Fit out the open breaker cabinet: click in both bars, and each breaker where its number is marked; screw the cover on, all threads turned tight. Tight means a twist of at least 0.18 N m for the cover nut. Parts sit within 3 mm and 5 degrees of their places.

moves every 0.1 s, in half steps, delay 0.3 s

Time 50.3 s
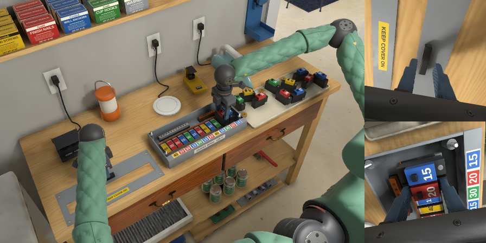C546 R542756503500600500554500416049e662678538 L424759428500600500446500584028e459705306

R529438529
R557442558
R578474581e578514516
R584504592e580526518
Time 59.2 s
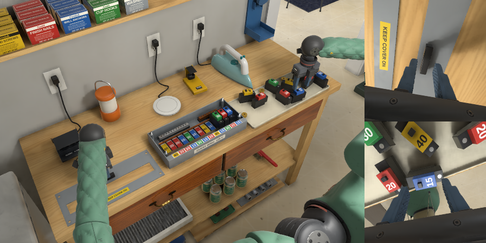C546 R635748539500600499592500540056e760706525 L424759428500600500446500584028e459705306

R501518498
R499534496
R499538498
R500532500500500500476
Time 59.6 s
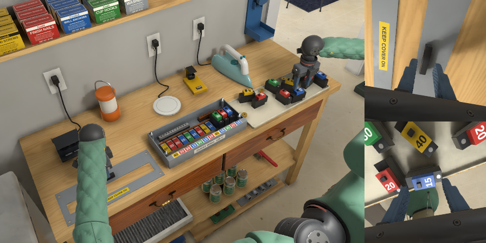C546 R635749539500600500592500540056e760707526 L424759428500600500446500584028e459705306

R502518499
hold
hold
R504496499
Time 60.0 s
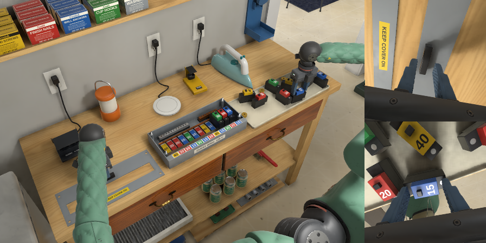C546 R634756538501600499592500540046e760709526 L424759428500600500446500584028e459705306

R504474499e492486502
R502446499e490478503
R502414499e486468502
R494398495501502502500
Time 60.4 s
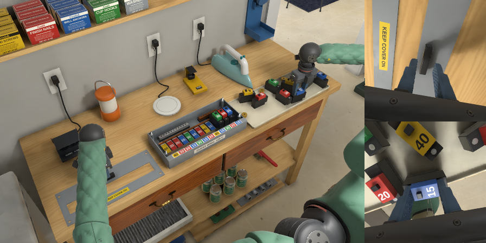C546 R634755538500600499592500540041e760708526 L424759428500600500446500584028e459705306

R466410483500514500500
R433430472500526500500
R403460460500536500500e399440540
R388486454500544500500e389442539
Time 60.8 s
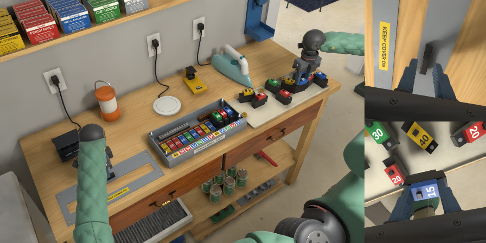C546 R632736537500600500593500536041e756701527 L424759428500600500446500584028e459705306

R385496451500546500500e382448537
R385498451501546502500e376450531
R385498451501546502500e372452526
R388498452501546502500e372456519
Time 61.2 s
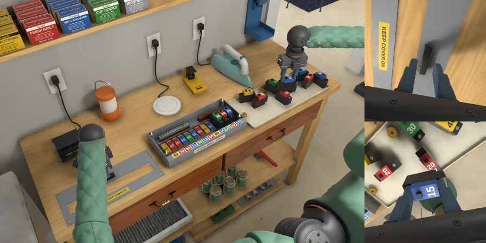C546 R609732528501600500600499507041e735689534 L424759428500600500446500584028e459705306

R383498451501546502500e367458515
R383496451501546502500e366460506
R385498451500546500500e366464500
R385498451501546502500e364466492
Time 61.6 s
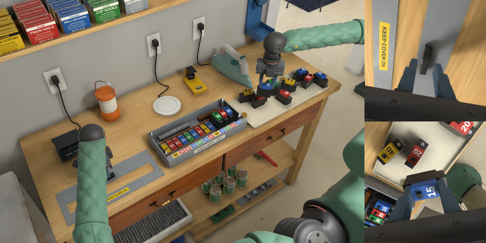C546 R583731518500600500596500473041e708678538 L424759428500600500446500584028e459705306

R388498454501544502500e369470487
R386496453501546502500e365472480
R384496453501546502500e365476474
R388500454501544502500e372482469
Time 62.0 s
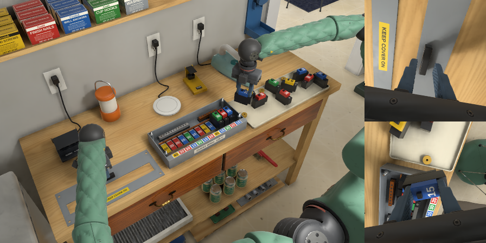C546 R558732507501600500582499442041e681669536 L424759428500600500446500584028e459705306

R407522461501536502500e388498475
R433546472501528502500e412516486
R469566488e444532502
R493576498e464540511
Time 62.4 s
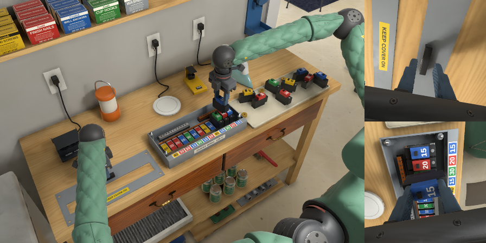C546 R534734497501600500560500420041e656664529 L424759428500600500446500584028e459705306

R504570501e477538513
R504550501e478532509
R504524499500500500500e483522505
Re486514502
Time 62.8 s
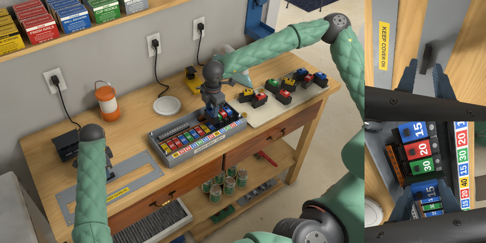C546 R530749496500600500554500416041e650669531 L424759428500600500446500584028e459705306

hold
hold
R504500501
R504504501
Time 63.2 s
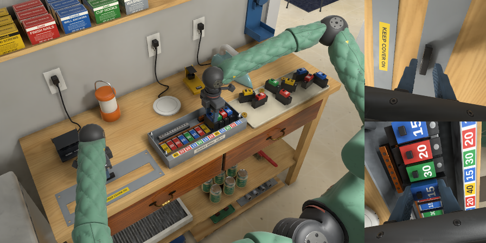C546 R530753495500600500554500416041e649671531 L424759428500600500446500584028e459705306

R504510499
R502516499
R504520499
R502520499
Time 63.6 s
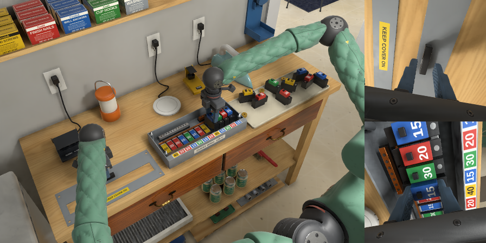C546 R530754496500600500554500416041e649672531 L424759428500600500446500584028e459705306

R502522501
R504526501
R504528501
hold
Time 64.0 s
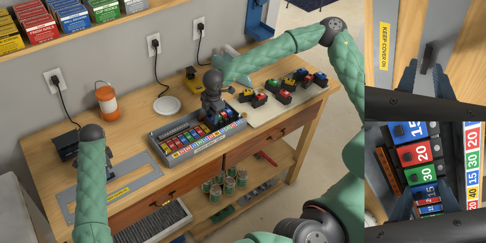C546 R530756495500600500554500416041e648673532 L424759428500600500446500584028e459705306

hold
hold
R502514501
R502502501500500500510
R502498501500500500508
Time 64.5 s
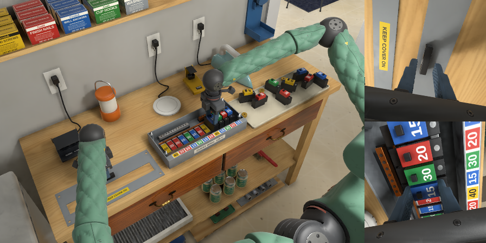C546 R530756495500600500554500416041e648673532 L424759428500600500446500584028e459705306

hold
hold
R506492498
R506472498e492490494
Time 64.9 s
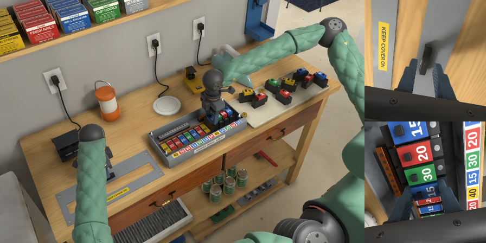C546 R530756496500600500554500416049e649673532 L424759428500600500446500584028e459705306

R507450502500498500507
R531438526500478500500
R562442555500454500500
R587466581501436502500e589530534
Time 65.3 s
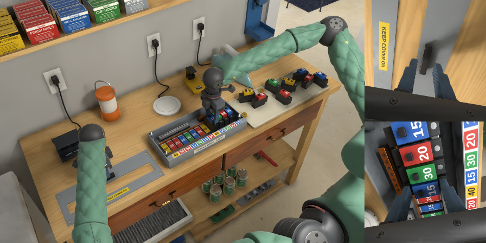C546 R530751496500600500555500416049e650670531 L424759428500600500446500584028e459705306

R599490594500426500500e599544537
R604504598500420500500e603554536
R601508595500420500500e598556529
R601512593499422498500e597556523
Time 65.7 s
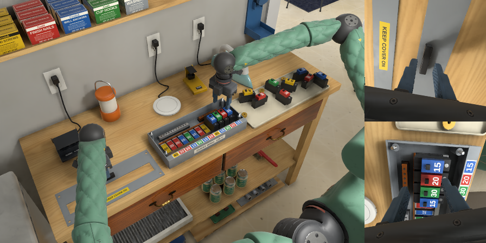C546 R546744512500600500585500447056e671675537 L424759428500600500446500584028e459705306

R598512592501424498500e589554517
R580512572502438499500e568542511
R555508550500458500500e542530506
R529502527500476500500
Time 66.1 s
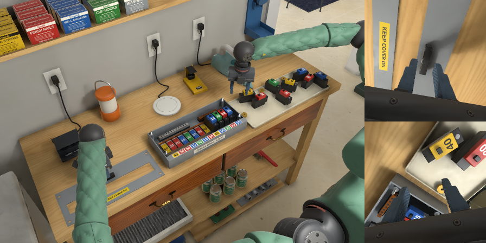C546 R567746532500600500600500503056e694685542 L424759428500600500446500584028e459705306

R511500509
hold
hold
hold
